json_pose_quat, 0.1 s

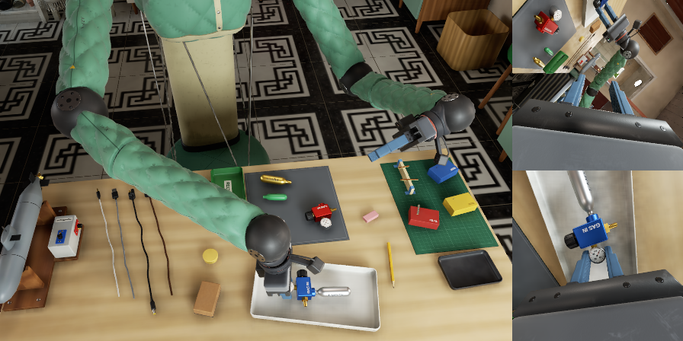R 978 37 33, 6 20 -98, 94 -34 -1, 27. L 795 302 207, 18 -96 -23, 54 -10 84, 45. Camera 1373 -118 920, -64 15 -76, 24 97 -2
{"right": {"position": [0.978, 0.037, 0.033], "rotation": [0.065, -0.813, -0.573, -0.084], "gripper": 0.027}, "left": {"position": [0.795, 0.302, 0.207], "rotation": [0.612, 0.734, 0.275, -0.107], "gripper": 0.045}}

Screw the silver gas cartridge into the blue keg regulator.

{"right": {"position": [0.978, 0.037, 0.022], "rotation": [0.066, -0.813, -0.573, -0.086], "gripper": 0.000}}
